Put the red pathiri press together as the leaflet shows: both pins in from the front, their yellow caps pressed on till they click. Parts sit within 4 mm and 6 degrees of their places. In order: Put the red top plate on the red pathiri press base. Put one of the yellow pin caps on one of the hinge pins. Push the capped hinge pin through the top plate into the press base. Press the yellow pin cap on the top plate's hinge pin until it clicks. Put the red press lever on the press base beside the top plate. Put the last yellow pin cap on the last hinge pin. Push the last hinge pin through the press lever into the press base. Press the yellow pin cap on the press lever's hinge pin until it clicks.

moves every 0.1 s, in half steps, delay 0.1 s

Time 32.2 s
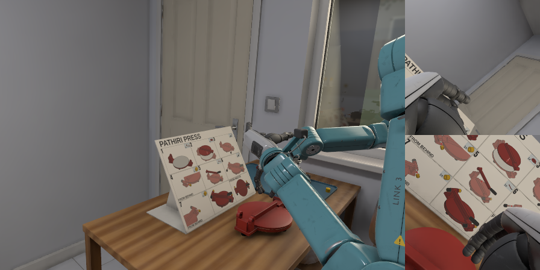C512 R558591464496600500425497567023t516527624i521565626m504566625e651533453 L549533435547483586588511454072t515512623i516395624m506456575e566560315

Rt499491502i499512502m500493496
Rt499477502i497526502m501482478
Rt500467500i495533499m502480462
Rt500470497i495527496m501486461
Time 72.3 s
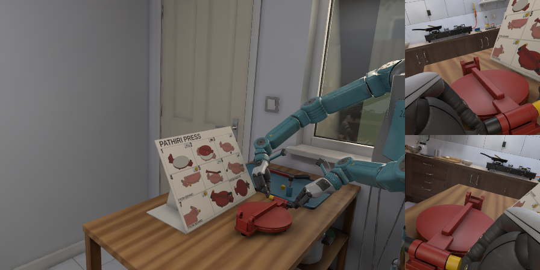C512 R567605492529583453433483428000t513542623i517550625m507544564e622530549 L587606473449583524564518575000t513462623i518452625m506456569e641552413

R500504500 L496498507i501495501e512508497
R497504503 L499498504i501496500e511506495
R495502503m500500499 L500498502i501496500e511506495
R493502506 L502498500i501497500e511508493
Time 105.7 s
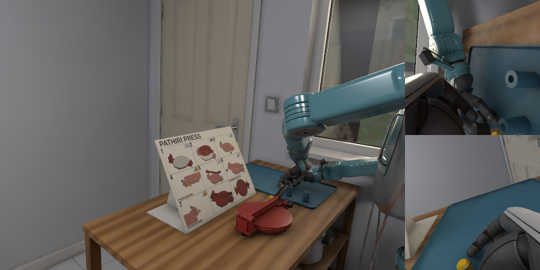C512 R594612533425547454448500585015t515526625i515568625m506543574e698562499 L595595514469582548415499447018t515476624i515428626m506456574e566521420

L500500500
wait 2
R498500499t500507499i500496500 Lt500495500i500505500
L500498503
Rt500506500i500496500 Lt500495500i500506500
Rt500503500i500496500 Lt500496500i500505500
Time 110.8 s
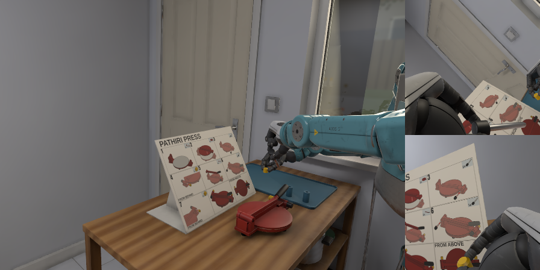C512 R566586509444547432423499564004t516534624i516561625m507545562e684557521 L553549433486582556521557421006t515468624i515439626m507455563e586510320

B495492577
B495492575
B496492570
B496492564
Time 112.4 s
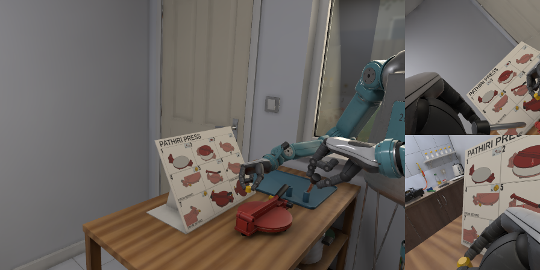C512 R543586461481547414402499522004t516534624i516561625m507545562e643557526 L566549388462582543554557439006t515468624i515439626m507455563e646510302

R490508495496514476500 L482490481508490475500
R489508493496516472500 L480490480507488469500
R487510493495518468500 L480490482509486469500
R488510495495518466500 L481494486509484469500
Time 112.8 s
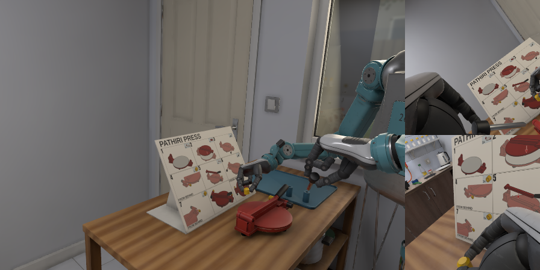C512 R542587460481547414405513528004t516534624i516561625m507545562e643561517 L564547385472585545565551444006t515468624i515439626m507455563e644506302

R488510495497518466500 L483502489509482469500
R487510493497518468500 L484508495509480469500e481488508
R489510491495518468500 L486514499510478471500
R489510493495518466500 L488516503510476475500
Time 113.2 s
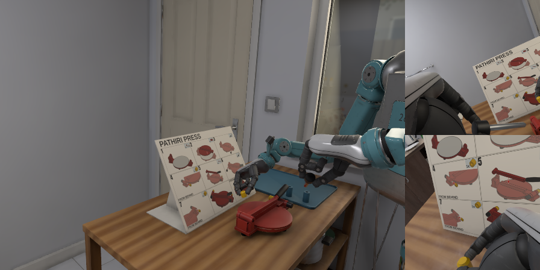C512 R539590459481549415417539541004t516534624i516561625m507545562e639563509 L560547383488586549583536458006t515468624i515439626m507455563e641504303

R487510493495518466500 L490522505510474475500
R487510493495518468500 L493524509512474475500
R487510493495518468500 L495526512512474477500
R487510493495518466500 L495530516512472479500
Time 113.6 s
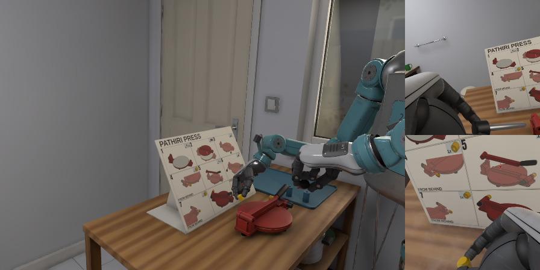C512 R537592457482550415433557547004t516534624i516561625m507545562e633564502 L559551384494585553594523474006t515468624i515439626m507455563e638506305

R487510493495518466500e457490488 L496532518512470481500
R487510493497518468500e454484500 L498536520513470483500
R488510495497518468500e455484494 L500538522513468483500
R487510493495518466500e456484484 L500540526515468485500
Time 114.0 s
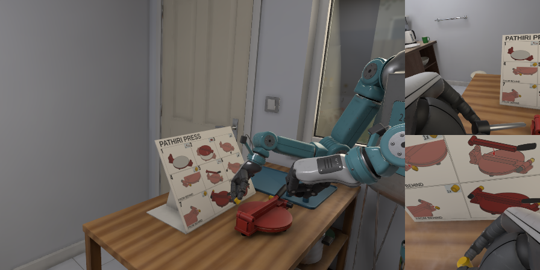C512 R534594456483551416458574553004t516534624i516561625m507545562e624561499 L558558388495580560600508498006t515468624i515439626m507455563e637514308

R489510493495518466500e455480488 L500542528515468487500
R489510493495516468500e453476496 L502544528515468487500
R488510495495516468500e455476490 L505546530515468487500
R488510495495518466500e454476482 L505548534515468489500
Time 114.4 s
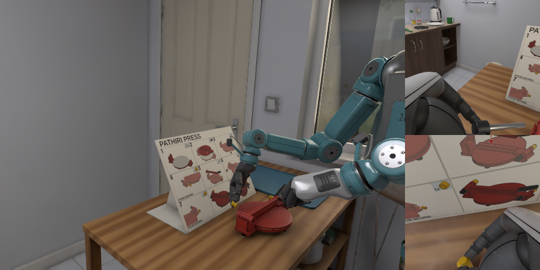C512 R532596454485552416484583554004t516534624i516561625m507545562e615557497 L558567394488574566598496521006t515468624i515439626m507455563e637525314

R487510491495518466500e452472484 L505548536515466491500
R487510493495518468500e453466490 L505552536515466493500
R488510495495518468500e453464488 L507556540515466493500
R490508495495516468500 L510558541515468493500
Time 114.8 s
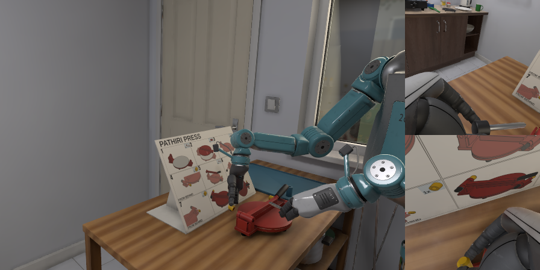C512 R529599453486552416512585551004t516534624i516561625m507545562e605551494 L558577401477567570589485543006t515468624i515439626m507455563e639539323

R492508495496514472500 L510560545516468495500
R492506495498512480500 L510562545518466494500e526558572
R496504496499506488500 L510562549518466496500e527552578
L512560547516468497500
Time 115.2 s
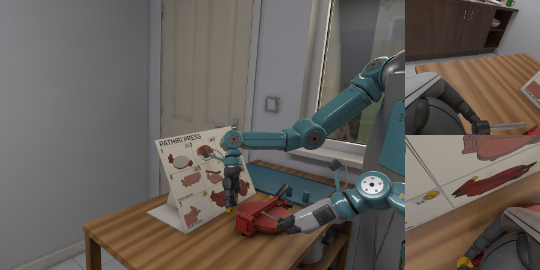C512 R527601452488552415534582546004t516535624i516561625m507545562e596544490 L559590410463560571575475561006t515468624i515439626m507455563e644552337

L512552541512472497500
L509542533510478497500
L504524520506488499500
L501508506502496500500
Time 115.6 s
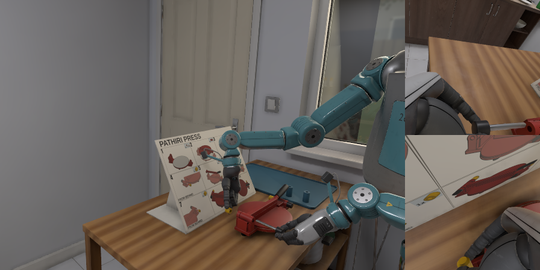C512 R527601451488552415536582545004t516535624i516561625m507545562e595543489 L561601419450554568561466572006t515468624i515439626m507455563e650561352

hold
hold
L500500502
L500502504
L499502506
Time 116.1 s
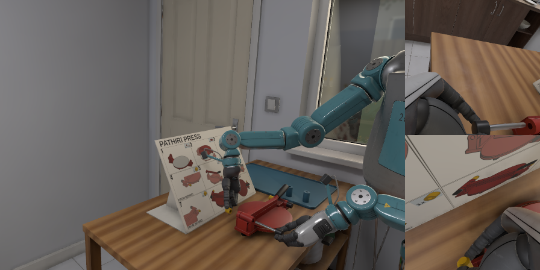C512 R527601451488552415536582545004t516535624i516561625m507545562e595543489 L561602420449554567560466572006t515468624i515439626m507455563e650561354

L497500506
L495498506
L493500507
Rt501512496i502486495 L494500504
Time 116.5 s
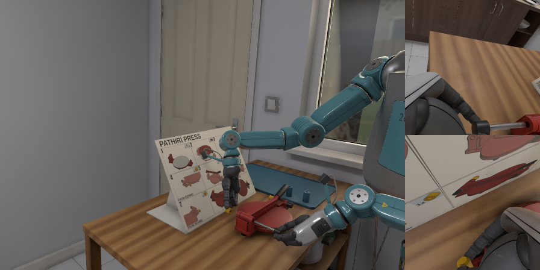C512 R527601451488552415536582545004t516535624i516561625m507545562e595543489 L560602421449554567560466572006t515468624i515439626m507455563e649561355

L494500504
L494500504
hold
L498500502
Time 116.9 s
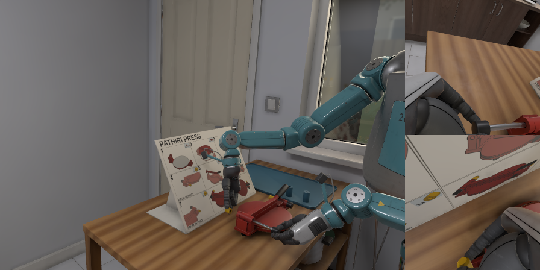C512 R527601451488552415536582545004t516534624i516561625m507545562e595543489 L559602422449554567560466572006t515468624i515439626m507455563e648561356

hold
hold
hold
L496500504
R502500500 L491500509
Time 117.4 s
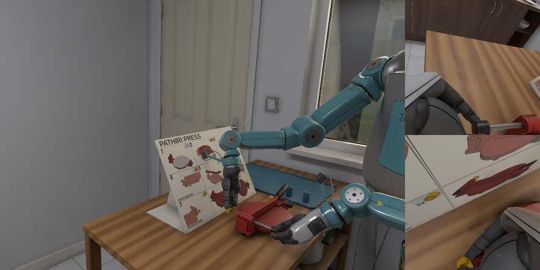C512 R527601451488552415536582545004t516534624i516561625m507545562e595543489 L559602422449554567560466572006t515468624i515439626m507455563e648561357

R502500502500500502500 L487498511
R502500502 L485500511
R502500500 L483500515e479494514
L479500518
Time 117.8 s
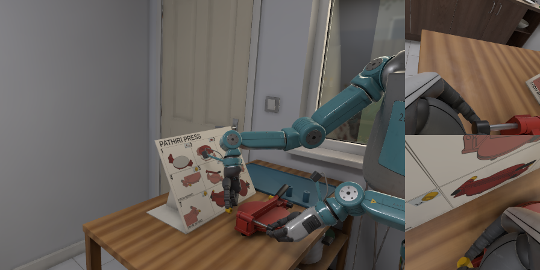C512 R527601452488552415535582545004t516534624i516561625m507545562e596544490 L556602425449554567560466572006t515468624i515439626m507455563e646561359

R502500500502500500500 L479498518
L481498518
R504500500 L483500515
L481500516
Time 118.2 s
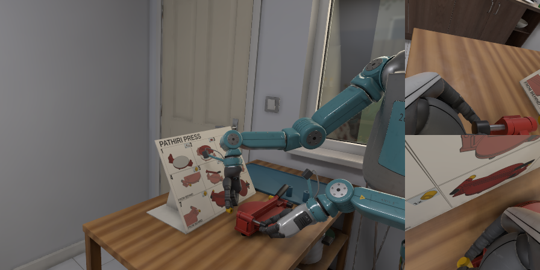C512 R527601452488553416535582546004t516534624i516561625m507545562e596544490 L552602429449554567560466572006t515468624i515439626m507455563e642559363

R502502500500500502500 L481500516
R502500500 L483500513
L489500511
R502500500 L491500509
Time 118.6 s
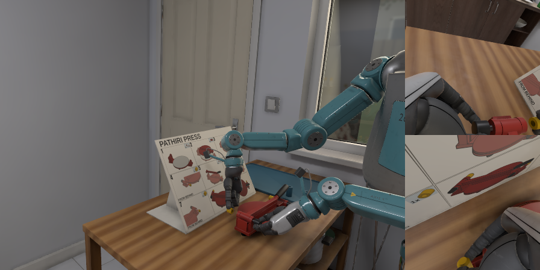C512 R528601451487553416534582546004t516534624i516561625m507545562e598545490 L548602432449554567560466572006t515468624i515439626m507455563e639558368

hold
hold
hold
R504500498500502498500
R508498495498502498500
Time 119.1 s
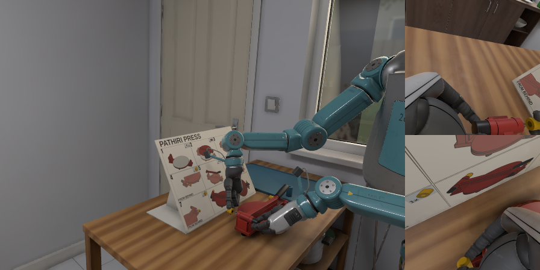C512 R528601451487553416534582546004t516534624i516561625m507545562e598546490 L547602433449554567560466572006t515468624i515439626m507455563e638558369

R507500493
R506500496
R506500496
R506500496e504504506
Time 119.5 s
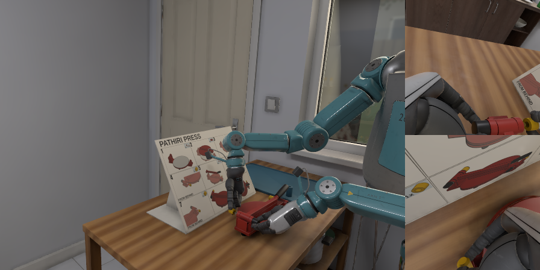C512 R530601450487552416535582545004t516534624i516561625m507545562e599547490 L547602433449554567560466572006t515468624i515439626m507455563e638558369

R505500494e503504510
R508500495e503504510
R507500493e505504508
R507500493e505502508
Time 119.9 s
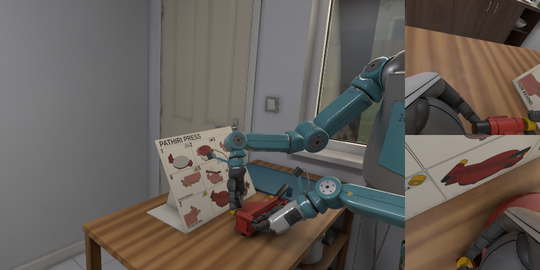C512 R531601449487552416535582545004t516534624i516561625m507545562e600548491 L547602433449554567560466572006t515468624i515439626m507455563e638558369

R506500496
hold
hold
hold
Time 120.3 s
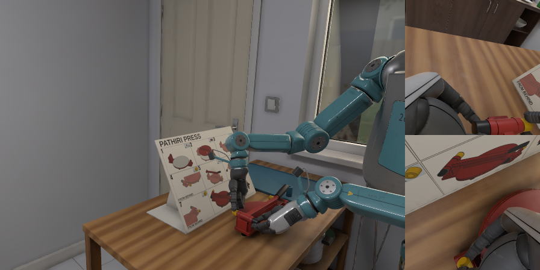C512 R532601448487552416535582545004t516534624i516561625m507545562e601548492 L547602433449554567560466572006t515468624i515439626m507455563e638558369

Rt500506498i501493498 Lt500492498i501507498
Rt501500500i500499500 Lt501500500i500501500
Rt500499500i500501500 Lt500501500i500499500
Rt500499500i500502500 Lt500502500i500499500
Rt500499500i500502500 Lt500502500i500498500
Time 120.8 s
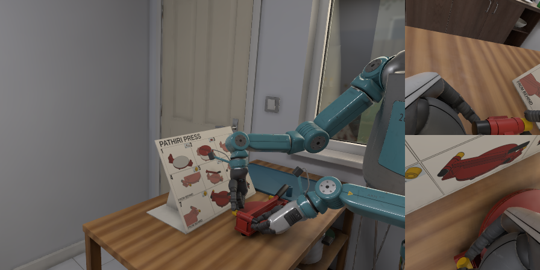C512 R532601448487552416535582545007t516532624i515562625m507545562e601548492 L547602433449554567560466572008t515470624i515437626m507455563e638558369

Lt500502500i500498500
Lt500503500i500497500
Rt500498500m500500502 Lt500501500m500501503
Rt499497500m500499507 Lt500501500m500501504
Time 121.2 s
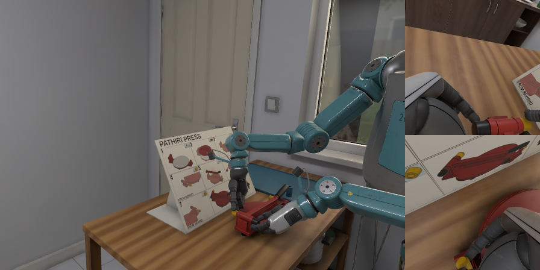C512 R532601448487552416535582545008t516532624i515564625m507545562e601548492 L547602433449554567560466572013t515472624i515434626m507455563e638558369

Ri500501500m500499505 Li500500499m500501508
R496500502m500498505 L504500496
R491502509m500500505 L509498489m500500503
R487502511 L515500485m499500502
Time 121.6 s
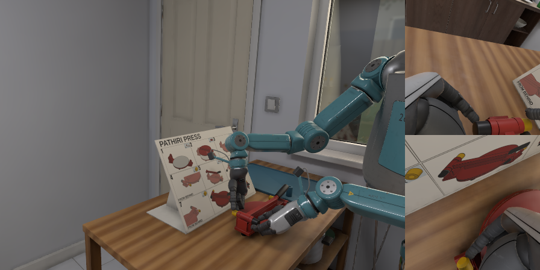C512 R532601449487552416535582545010t515529624i515565625m507543569e600548492 L548602432449554567560466572012t515473624i515434625m507457570e638558369

R485502513m500501504 L517500485m499500502
R489502511 L513500487
Lm500500502
Lm500500502
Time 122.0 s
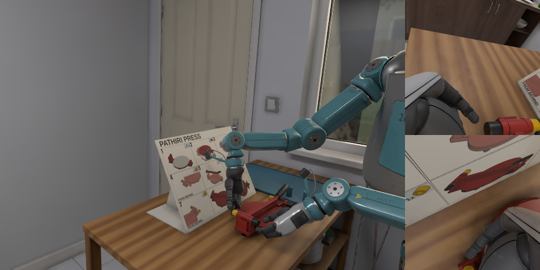C512 R529601451487552416536582545011t515529624i515565625m507543573e598545492 L551602429449554567560466572012t515473624i515434625m506457572e641559365

L500500500
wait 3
Rt500504500i500496500 Lt500495500i500504500
hold
Rt500504500i500496500 Lt500495500i500504500
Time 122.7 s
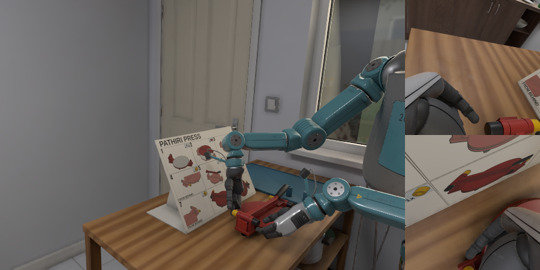C512 R529601451487552416535582545011t515529624i515565625m507543574e598546492 L551602429449554567560466572012t515472624i515434625m506457574e641559365

R498500500t500503500i501495500 Lt500496500i500504500
Rt500503500 Lt500496500i500504500
Rt499503500i500495500 Lt500496500i500504500
Rt500503500i500495500 Lt500496500i500504500
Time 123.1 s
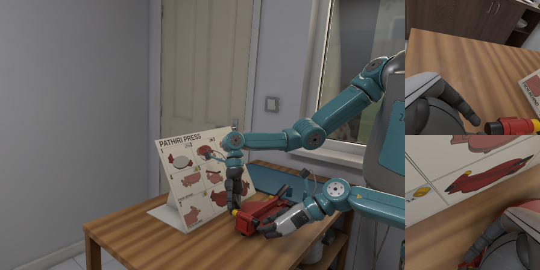C512 R529601451487552416535582545002t516534624i516559625m507543574e598545492 L551602429449554567560466572003t515466624i516440625m506457574e641559365

Rt500504500i500495500 Lt500496500i500504500
Rt500504500i501495500 Lt500496500i501505500
Rt500504500 Lt500495500i501505500
Rt500504500 Lt500496500i501505500
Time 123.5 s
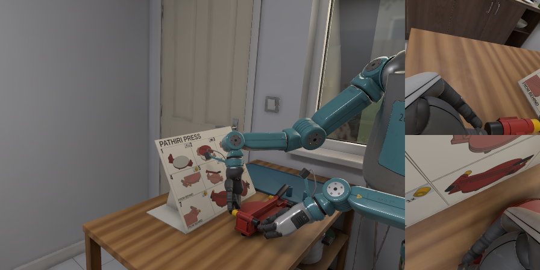C512 R529601451487552416535582545000t515538624i516554626m507543574e598545492 L551602429449554567560466572000t515462624i516444626m506457574e641559365

Rt500504500 Lt500496499i500504499
R502500498t500504499i501493498 Lt501490496i502511496m500500498
R504500496t500505498m500500497 L500502500t501489496i502511496m500500497
R505502494t500504498i500494498 L496502502t500495499i500504499m500500497
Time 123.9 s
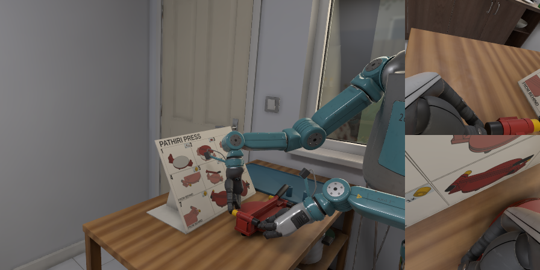C512 R529601451487552416535582545000t515540625i517552626m507543574e598545492 L551602429449554567560466572000t515458624i517448626m506457573e641559365

R507502493m500500497 L493500507i500504499m500500497
R509500491i501496499m500500497 L489498509t500496499m500500497
R513500489t500508498i501492497 L487500511t502493497i502508497
R515502487500500498500t501515495i503485494m500500498 L487498513t504487495i503514494e483492511
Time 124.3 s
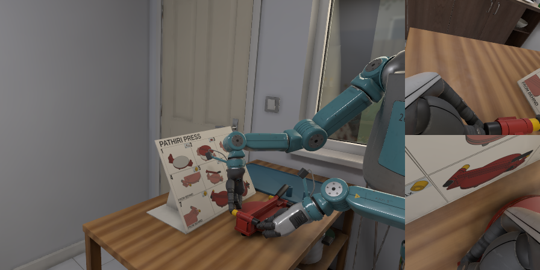C512 R530601450486552416535582545000t516539624i517550625m507544570e599547492 L550602430449554567560466573000t512458624i516447626m506457569e640559366

R515504485t501521492i504479490m500500497 L485496515t506479492i504521491m500499498
R515502483m500500497 L487494517t505479492m500500497
Rm500500497 L490492519i503518492
R511502483m500500497 L493492517t506481492i503516492m500500497
